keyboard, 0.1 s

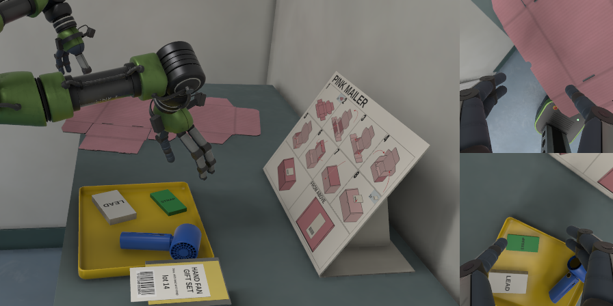R -47 474 945, 31 94 14, 71 -13 -70, 95, tips 0 -56 145, 12 55 147, -12 55 147. L -410 471 1445, 3 97 25, 75 14 -64, 95, tips 0 56 146, 12 -56 146, -12 -56 146. Base. Camera 584, 4 43 90, 100 -9 0

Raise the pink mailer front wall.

R> w1 L> w1 B 3 18 -0.4
